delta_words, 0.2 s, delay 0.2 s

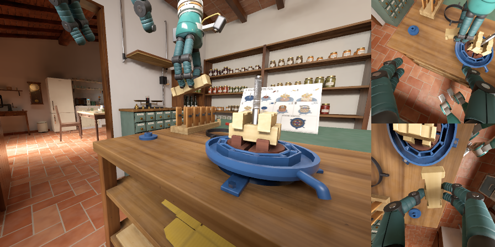R 13 -54 355, 1 100 0, -43 1 -90, 31, tips 0 -23 145, 12 25 146, -12 25 147. L -121 -124 243, 18 80 57, 94 2 -33, 119, tips 0 68 146, 12 -67 146, -12 -68 146. Base. Head -14 8. Camera 150, 0 14 99, 100 0 0

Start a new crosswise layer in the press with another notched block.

R right 0 close 15t500510497i500491498m500492498 L right 46 down 31 away 26 tipaway 14 tipright 14t500500500i500500500m500500500
